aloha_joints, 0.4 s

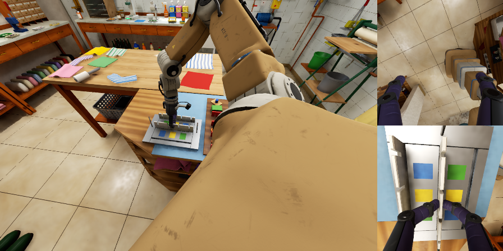R joints -54 134 19 110 -39 12 32, 336 -399 63, -2 8 -100, -35 93 8, 0, tips 0 -7 145, 0 9 146. L joints -18 146 36 111 -69 49 -122, 330 335 340, 0 0 -100, 0 -100 0, 126, tips 0 75 146, 0 -74 147. Torso joints 580. Base. Head -60 50. Camera 55 -68 565, 32 -55 -77, -87 -50 0
[-0.311, 2.554, 0.628, 1.932, -1.212, 0.861, -2.129, 1.00, 0.000, 0.075, 0.146, 0.000, -0.074, 0.147, -0.951, 2.334, 0.323, 1.918, -0.674, 0.217, 0.558, 0.00, 0.000, -0.007, 0.145, 0.000, 0.009, 0.146, 0.580, 0.000, 0.000, 0.000, -1.045, 0.874]

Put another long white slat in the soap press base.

[-0.311, 2.554, 0.628, 1.932, -1.212, 0.861, -2.129, 1.00, 0.000, 0.075, 0.146, 0.000, -0.074, 0.147, -0.983, 2.330, 0.325, 1.906, -0.652, 0.201, 0.550, 0.00, 0.000, 0.009, 0.136, 0.000, -0.011, 0.136, 0.580, 0.000, 0.000, 0.000, -1.044, 0.874]
